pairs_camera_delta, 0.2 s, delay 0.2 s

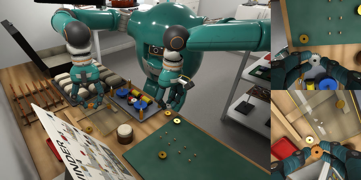R -156 48 608, 4 89 45, 98 -13 15, 13, tips 0 -16 145, 12 14 147, -12 15 147. L 114 50 616, 1 82 57, -83 33 -45, 13, tips 0 16 146, 12 -15 147, -12 -14 146. Base. Camera 1291, -1 -82 -57

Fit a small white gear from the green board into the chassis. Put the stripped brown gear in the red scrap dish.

R: position x=-70 y=+54 z=-55 rotation rx=-6.8 ry=+15.0 rz=+10.0 grip=-13 thumb thumb_x=+0 thumb_y=+8 thumb_z=-3 index index_x=+0 index_y=-6 index_z=-3 middle middle_x=+0 middle_y=-8 middle_z=-3 | L: position x=-84 y=-41 z=+60 grip=-13 thumb thumb_x=+0 thumb_y=-9 thumb_z=-3 index index_x=+0 index_y=+7 index_z=-2 middle middle_x=+0 middle_y=+6 middle_z=-2 | base forward=+0 left=+0 turn_left=+0.0
